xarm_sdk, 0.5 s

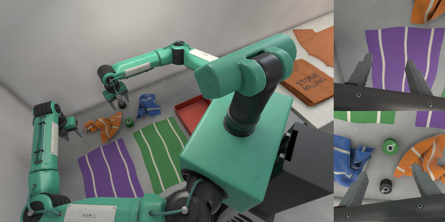R 639 -49 214, 0 0 -100, 30 95 0, 73. L 712 218 215, 0 0 -100, -68 -73 0, 55. Base. Camera 51 301 957, 37 -46 -80, -85 -53 -9
right.set_servo_cartesian([638.5, -49.2, 213.9, -179.8, 0.2, 162.3])
right.set_gripper_position(563)
left.set_servo_cartesian([712.3, 218.5, 215.1, -179.9, -0.1, -42.9])
left.set_gripper_position(425)
base.move(0.0, 0.0, 0.0)

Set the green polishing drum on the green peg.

right.set_servo_cartesian([640.3, -47.8, 133.3, -179.9, 0.2, 141.1])
right.set_gripper_position(540)
left.set_servo_cartesian([712.2, 218.4, 215.2, -179.9, -0.1, -42.9])
base.move(0.1, 0.0, 0.0)
